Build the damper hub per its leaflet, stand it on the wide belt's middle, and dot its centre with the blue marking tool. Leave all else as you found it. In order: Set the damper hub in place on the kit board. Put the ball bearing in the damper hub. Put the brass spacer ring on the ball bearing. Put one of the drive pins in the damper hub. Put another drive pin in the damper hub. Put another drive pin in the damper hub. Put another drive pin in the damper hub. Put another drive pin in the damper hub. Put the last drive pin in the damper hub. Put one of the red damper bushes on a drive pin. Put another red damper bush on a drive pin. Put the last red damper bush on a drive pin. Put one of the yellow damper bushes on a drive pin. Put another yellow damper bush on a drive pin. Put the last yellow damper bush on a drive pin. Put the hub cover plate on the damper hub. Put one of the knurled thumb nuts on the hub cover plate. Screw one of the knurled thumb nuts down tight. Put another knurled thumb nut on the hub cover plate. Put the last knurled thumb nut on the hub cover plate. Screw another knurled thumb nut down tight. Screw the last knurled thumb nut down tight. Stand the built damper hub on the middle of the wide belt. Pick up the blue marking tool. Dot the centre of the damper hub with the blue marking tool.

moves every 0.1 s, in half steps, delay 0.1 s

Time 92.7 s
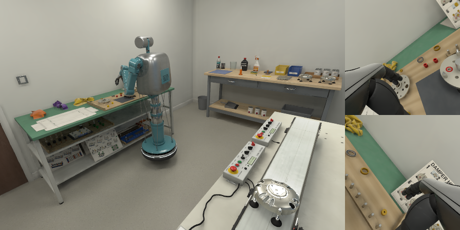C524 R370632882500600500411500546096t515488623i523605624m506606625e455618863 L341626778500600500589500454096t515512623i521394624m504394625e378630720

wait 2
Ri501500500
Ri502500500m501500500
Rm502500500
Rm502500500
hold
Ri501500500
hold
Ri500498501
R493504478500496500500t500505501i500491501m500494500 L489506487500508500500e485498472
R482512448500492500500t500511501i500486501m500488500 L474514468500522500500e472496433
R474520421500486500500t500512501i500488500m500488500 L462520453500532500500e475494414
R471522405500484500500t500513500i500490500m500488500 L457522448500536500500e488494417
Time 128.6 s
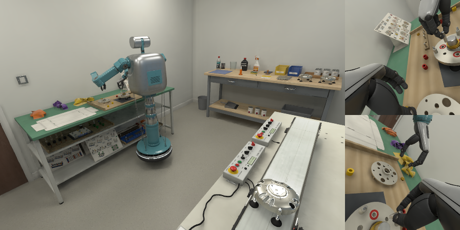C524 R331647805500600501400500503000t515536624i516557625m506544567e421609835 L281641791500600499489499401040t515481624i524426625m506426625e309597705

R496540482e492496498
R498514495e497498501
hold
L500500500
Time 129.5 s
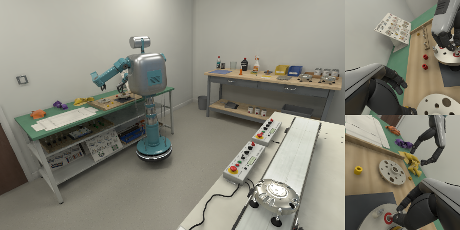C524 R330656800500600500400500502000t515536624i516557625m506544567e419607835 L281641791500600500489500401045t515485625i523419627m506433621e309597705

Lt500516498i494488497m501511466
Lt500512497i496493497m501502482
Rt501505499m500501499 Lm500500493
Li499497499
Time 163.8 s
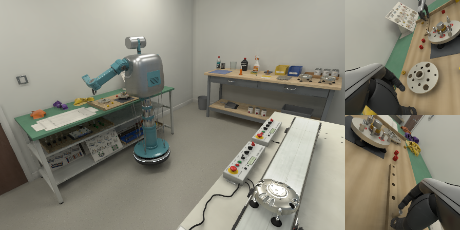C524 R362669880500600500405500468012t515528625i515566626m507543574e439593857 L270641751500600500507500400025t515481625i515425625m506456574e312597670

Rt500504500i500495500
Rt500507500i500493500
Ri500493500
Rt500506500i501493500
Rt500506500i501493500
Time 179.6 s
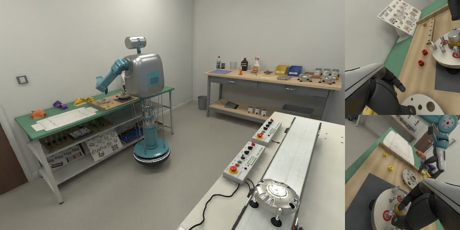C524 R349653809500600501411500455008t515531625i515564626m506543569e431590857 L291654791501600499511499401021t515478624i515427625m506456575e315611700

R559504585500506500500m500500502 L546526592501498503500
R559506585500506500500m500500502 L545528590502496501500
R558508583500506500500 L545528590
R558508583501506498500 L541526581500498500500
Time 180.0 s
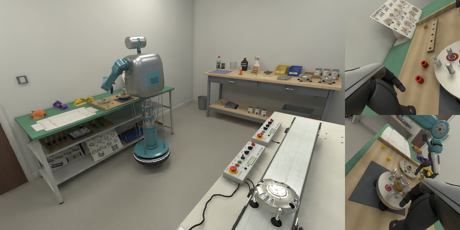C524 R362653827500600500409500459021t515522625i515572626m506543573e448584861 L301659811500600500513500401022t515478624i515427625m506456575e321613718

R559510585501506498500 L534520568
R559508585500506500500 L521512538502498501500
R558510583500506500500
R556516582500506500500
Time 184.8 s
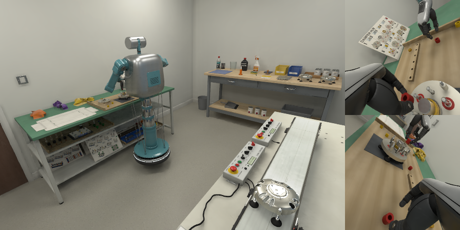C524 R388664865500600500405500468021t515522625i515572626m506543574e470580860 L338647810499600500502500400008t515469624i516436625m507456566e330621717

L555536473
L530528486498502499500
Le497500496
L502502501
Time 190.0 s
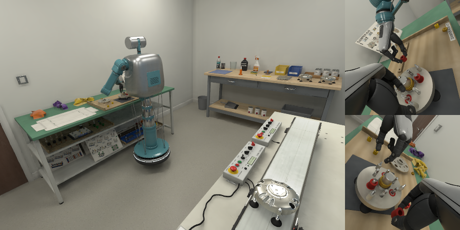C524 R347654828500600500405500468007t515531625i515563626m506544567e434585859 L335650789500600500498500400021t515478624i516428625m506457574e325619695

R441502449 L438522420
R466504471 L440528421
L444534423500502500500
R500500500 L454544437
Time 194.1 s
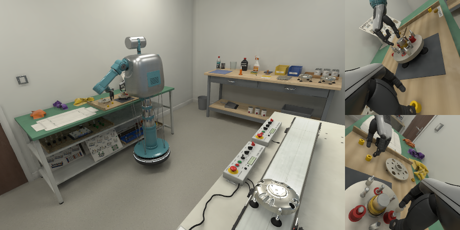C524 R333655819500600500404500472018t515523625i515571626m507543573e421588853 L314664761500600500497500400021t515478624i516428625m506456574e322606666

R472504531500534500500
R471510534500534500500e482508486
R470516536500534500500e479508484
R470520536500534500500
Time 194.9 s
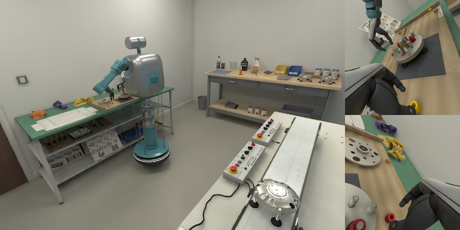C524 R321660833501600500401501517022t515522625i515572626m507544574e413593847 L314664761500600500497500400021t515478624i516428625m506456574e322606667

hold
hold
hold
R500524500
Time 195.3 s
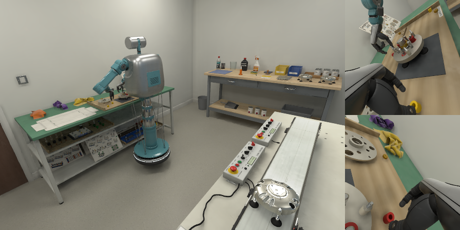C524 R319664835500600500402501519022t515522625i515572626m507544574e411594844 L314664761500600500497500400021t515478624i516428625m506456574e322606667

R497546501502502501500
R498548499
R498538499
R500522500
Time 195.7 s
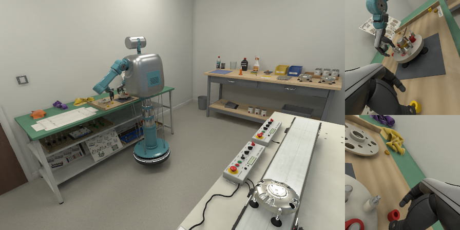C524 R319671835500600500402500520022t515522625i515572626m507544574e410598841 L314664761500600500497500400021t515478624i516428625m506456574e322606667

hold
hold
Rt500505500i500496500
Rt500507500i500493500
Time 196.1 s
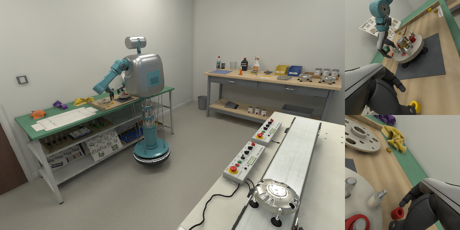C524 R319674835500600501402500520021t515522625i515572626m507544574e410599840 L314664761500600500497500400021t515478624i516428625m506456574e322606667

Rt500507499i500493499
Rt500506499i500493499
Rt500505500i500494500
hold
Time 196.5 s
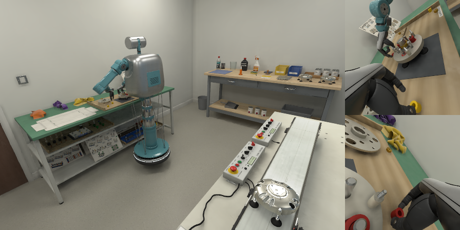C524 R319674835500600501402500520010t515529624i515564625m507544574e410599840 L314664761500600500497500400021t515478624i516428625m506456574e322606667

Rt500501499i500498499
Rt500504498i500496498m500500497
R500500500
R500492500t500507499i501494499m500500497
R501478498m500500497
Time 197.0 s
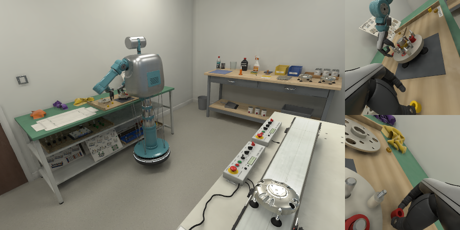C524 R319674835500600501402500520009t515530624i515563625m507544572e410599840 L314664761500600500497500400021t515478624i516428625m506456574e322606667

R503450490500502500500m500500497
R506426480498504499500m500500497e511470531
R512412465500506500500e511466531
R517412450500510500500e508472523
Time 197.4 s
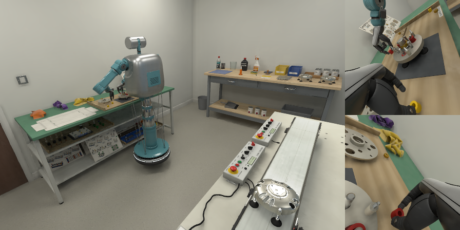C524 R320664833500600500402500521008t515530624i515563626m507544568e412596844 L314664761500600500497500400021t515478624i516428625m506456574e322606666

R523428431498520499500e499488506
R528450413498530499500e486504488
R531476403500534500500
R531494403501534498500
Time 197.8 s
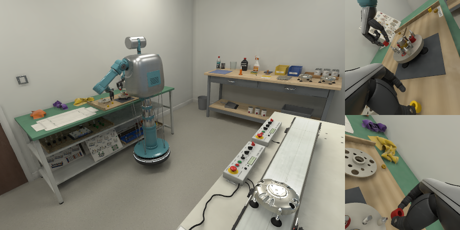C524 R324649819500600500406500535008t515530624i515563626m507544567e412593846 L314664761500600500497500400021t515478624i516428625m506456574e322606666

R528520417501526498500
R521536439500514500500
R512528465
R504510488
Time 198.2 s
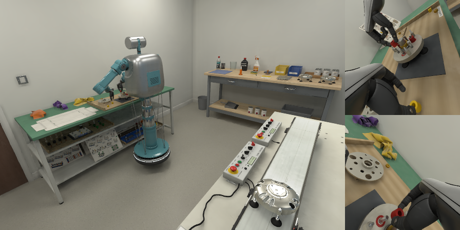C524 R330652802499600500414499552008t515530624i515563626m507544567e408600837 L314664761500600500497500400021t515478624i516428625m506456574e322606667

hold
R500502500
hold
hold
R497502501499500497500 L496524495
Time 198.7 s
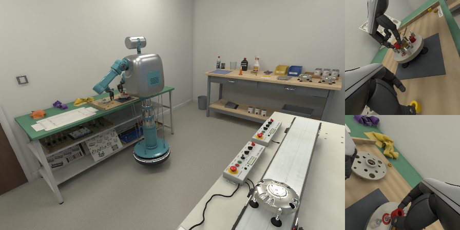C524 R331653800500600500414499552008t515530624i515563626m507544567e408601836 L314664761500600500497500400021t515478624i516428625m506456574e322606667

R496504500 L490544493
R496504500 L491548495
R498504499 L496538498
R500508500 L500522500
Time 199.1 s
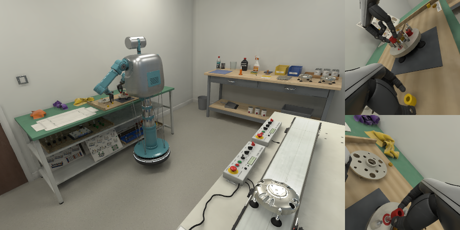C524 R330654800501600500414501552008t515530624i515563626m507544567e407601836 L312672760500600500497500400021t515478624i516428625m506456574e323608667

R500510500 L500508500
R500512500
R500512500e498500499
R500514500e498500499
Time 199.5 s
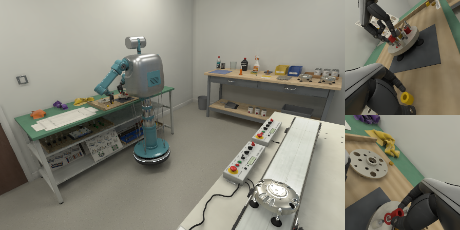C524 R330656800501600500415501552008t515530624i515563626m507544567e407602835 L312674760500600500497500400021t515478624i516428625m506456574e324609668

R498516499e499504497
R500522500e503508495
R500524500e503508495
R500520500
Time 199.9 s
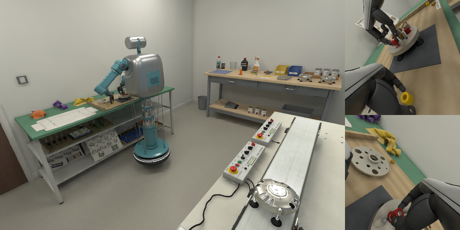C524 R330660800501600500414501552008t515530624i515563626m507544567e407603834 L312674760500600500497500400021t515478624i516428625m506456574e324609668

R500514500
R500506500
hold
Lt500497500i499502500
Lt500495500i499505500
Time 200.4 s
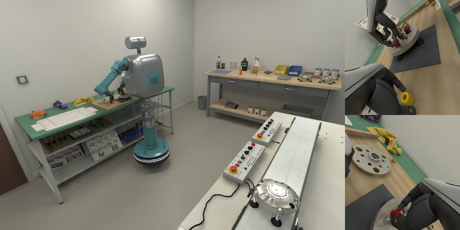C524 R330662800500600500414500552008t515530624i515563626m507544567e408604834 L312674760500600500497500400021t515478624i516428625m506456574e324609668

Lt500495500i500505500
Lt500495500i500506500
Rt502506499m500500499 Lt500496500i500505500
Lt500496500i500505500
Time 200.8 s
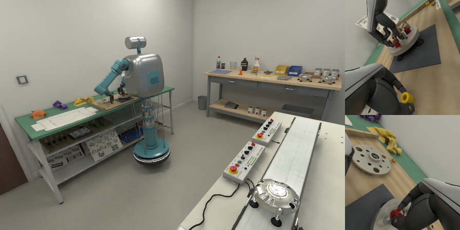C524 R330662800500600500414500552008t515530624i515563626m507544567e408604834 L312674760500600500497500400012t515472624i515434626m507456574e324609668

Lt500496500i501506500
Lt500500499i500501500
Lt500496499i500505499m500500499
Lt500495498m500500497
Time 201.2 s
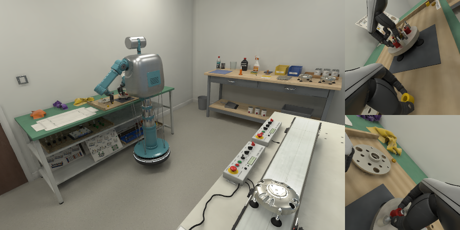C524 R330662800500600500414500552008t516530625i515563626m507544567e408604834 L312674760500600500497500400009t515471624i515436626m507456574e324609668

Lt500494499i501506498
Lm500500497
Lm500500497
Lm500500497
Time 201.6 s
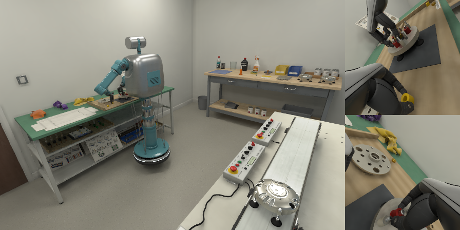C524 R330662800500600500414500552008t516530625i515563626m507544566e408604834 L312674760500600500497500400008t515470624i515438625m507456571e324609668

Lt501494499m500500497
Rt500504499i500495499
Rt500501500i500498500
Rt500499500i500501500
Rt500499500i500501500
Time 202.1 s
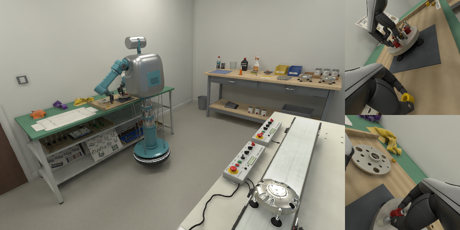C524 R330662800500600500414500552009t515530625i515563626m507544566e408604834 L312674760500600500497500400008t515470625i515437625m507456568e324609668

Rt500498500i500502500
Rt500498500i500503500
Rt500495500i500505500m500500501
Rt500496500m500499503
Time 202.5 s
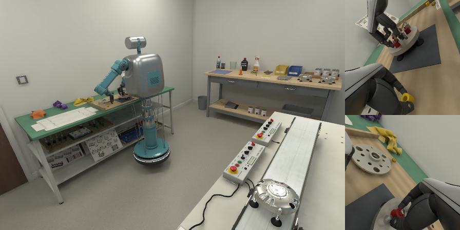C524 R330662800501600500414501552013t515527625i515566626m507544566e408604834 L312674760500600500497500400008t515470625i515437625m507456567e324609668

Rt500498500m500498504
Rm500499504
hold
Ri500499499m499500502
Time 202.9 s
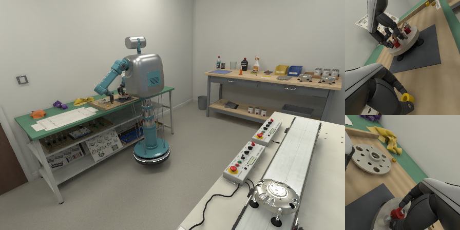C524 R330662800501600500414501552016t515524625i515570626m507542571e408604834 L312674760500600500497500400008t515470625i515437625m507456567e324609668

Rm499500502 L500498500
Rm500501502 L500490500
L501478503
Rm500501501 L504458514
R500496500 L508444527498504499500
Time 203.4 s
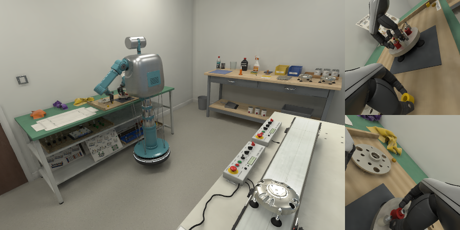C524 R330662800501600500414501552016t515524625i515569625m507543573e408604834 L312672760500600500497500400008t515470625i515437625m507456567e323608667

R502472501 L517444554498508499500
R504446505t500498499i500503500 L524454578500510500500
R523438517t500497499 L528464589500508500500
R547444531t500497500 L527470591500508500500
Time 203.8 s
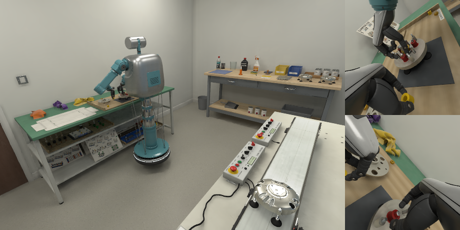C524 R330657801500600500414500552017t515524625i515569625m506543574e408602835 L316661771500600500493500400008t515470625i515437625m507456567e320610676

R568468547e556482557 L530474593500508500500
R580494558i500501500e576486558 L529474595500508500500
R585510561e589490554 L529476595502508501500
R588514560e595490548 L528478592502508501500
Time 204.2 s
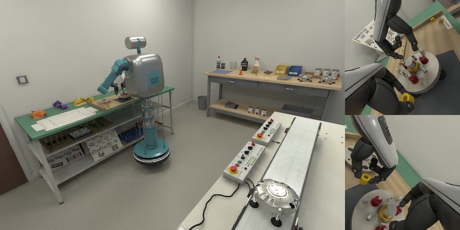C524 R343649810500600500414500552021t515521625i515572625m506543574e419598847 L322655791501600499487499401008t515470625i515437625m507456567e319615696

R588516560e598486541 L525490581500508500500
R588516560e602482534 L519502567500506500500
R586514559e603476527 L512506538502504501500
R586514559e604470521 L505502512502502501500
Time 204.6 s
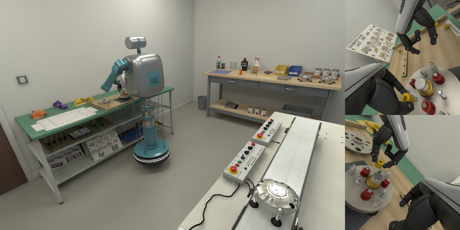C524 R362652823500600500414500552022t515521625i515572625m506543574e441595856 L327653808501600499481499402008t515470625i515437625m507456567e321615714

R586514559e606464513
R586516559e604460505
R585516561e600456499
R587516562e597452492
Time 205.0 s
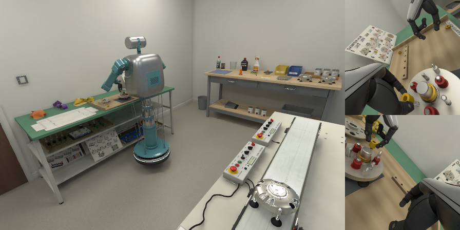C524 R381655836500600500414500552022t515521625i515572625m506543574e463588859 L327653810500600500480500402008t515470625i515437625m507456567e322614716

R588514560e591448487
R586514559
R585516561
R585518558
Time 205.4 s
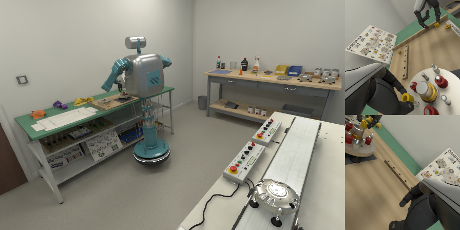C524 R400658849501600500414501552022t515521625i515572625m506543574e483577856 L327653810500600500480500402008t515470625i515437625m507456567e322615716

R575524551
R559526542
R534518525
R511508508
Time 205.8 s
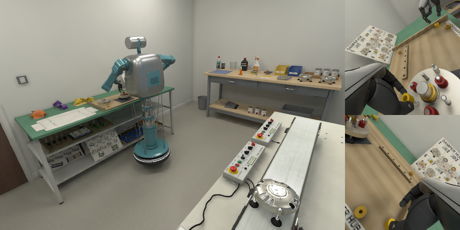C524 R415663860501600500414501552022t515521625i515572625m506543574e493570852 L327653810500600500480500402008t515470625i515437625m507456567e322615716

hold
hold
R498522499 L499502502
R498544499502502501500 L500502504
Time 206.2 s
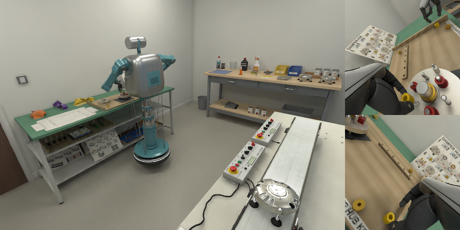C524 R417664861501600500414501552022t515521625i515572625m506543574e494570852 L327653810500600500480500402008t515470625i515437625m507456567e322615716

R498548499 L500504504
R500538500 L499506502
R500522500 L500508500
L501510498
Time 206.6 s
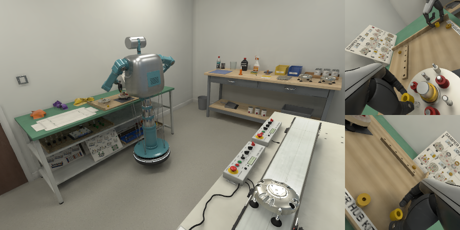C524 R417673861500600500415500552022t515521625i515572625m506543574e490575853 L327654810500600500480500402008t515470625i515437625m507456567e322615716

L501512498
L500512500
L500514500
L500516500
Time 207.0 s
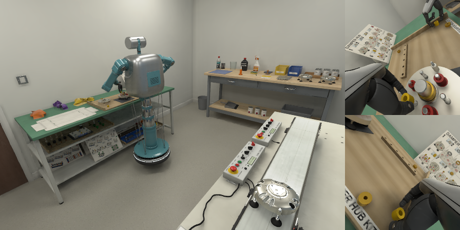C524 R417674860500600501415500552022t515521625i515572625m506543574e490576853 L327656810500600500480500402008t515470625i515437625m507456567e322615716

L500522500
L500524500
L500520500
L500514500
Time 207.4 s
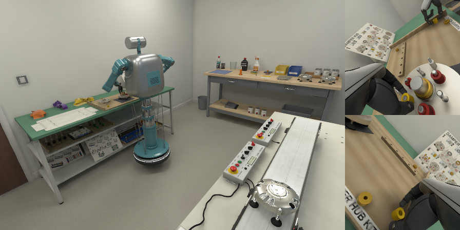C524 R417674860500600501415500552022t515521625i515572625m506543574e490576853 L327660810500600500480500402008t515470625i515437625m507456567e324616716

hold
hold
Rt500504500i499499501
Rt500506500i500496501
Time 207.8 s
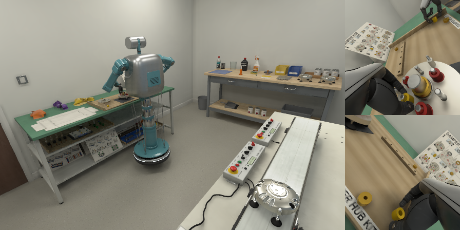C524 R417674860500600501415500553022t515521625i515572625m506543574e490576853 L327662810500600500480500402008t515470625i515437625m507456567e324617716

Rt500506500i500495500
Rt500505500i500493500
Rt500505500i500493500
Rt500505500i500494500
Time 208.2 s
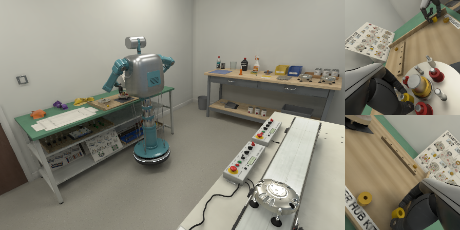C524 R417674861500600501415500553013t515528625i515568626m506543574e490576853 L327662810500600500480500402008t515470625i515437625m507456567e324617716

Rt500505500i501493500
Rt500502499i500495499
Rt501505498i501492497m500500498
Ri501493497m500500497
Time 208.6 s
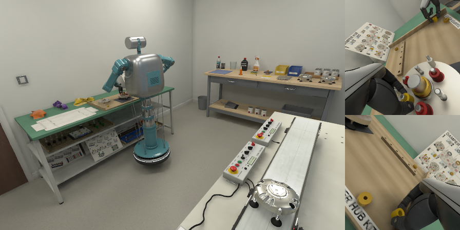C524 R417674861500600501415500552008t515530625i515563627m506543574e490576853 L327662810500600500480500402008t515470625i515437625m507456567e324617716

Rt501509498i501493498m500500497
Rt500508498m500500497
Rt500507499i501494499m500500497
Rm500500497
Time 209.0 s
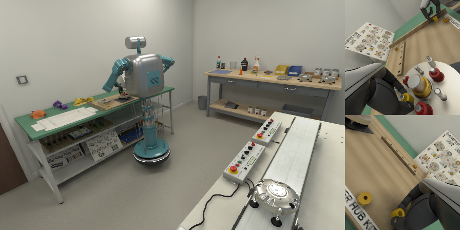C524 R417674861500600501415500553008t516530624i515562626m506544570e490576853 L327662810500600500480500402008t515470625i515437625m507456567e324617716

hold
R500498500 Lt500495499i500503500m500500499
R500490500 Lt500498500i500501500
R496480498 Lt500501500i500500499m500500501
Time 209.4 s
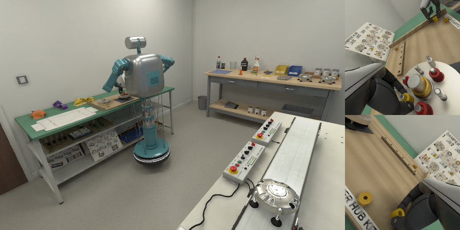C524 R417674860500600501415500552008t515530625i516562626m506544568e490576853 L327662810500600500480500402008t515470625i515437626m507456567e324617716

R477468488500506500500 Lt500502500i500499500m500500501
R451460472499514502500 Lt500502500i500498500
R429462455500516500500 Lt500503500i500497500
R415470446500512500500e439538522 L498496499t500504500i500496500
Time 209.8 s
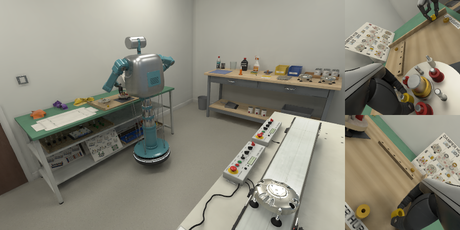C524 R412668858500600500418500557008t515530625i516562626m506544568e489575853 L327662810500600500480500402011t515472625i515435626m507456568e324617716

R410476443500510500500 L498472499m500500502
R408478442500510500500 L497448492500502500500t500501500
R407478440500510500500 L490454459500506500500t500504500i500496500m500500502
R406476442500510500500 L481476424500508500500m499500502
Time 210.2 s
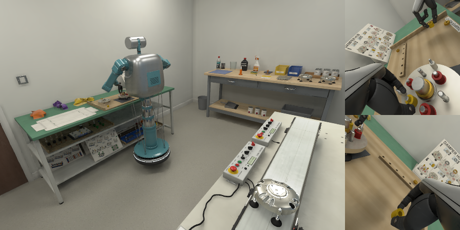C524 R393662846500600500423500564008t515530625i516562626m506544568e474585857 L327656809500600500480500402017t515475625i515432626m507456569e322615715

R406476442500510500500e388546497 L475498401498508499500m499500502
R406476442500510500500e384538488 L474508396498506499500m500500502
R408478442500510500500e384534480 L474514396500506500500m500500502
R408478442500510500500 L474514396500506500500m500500502
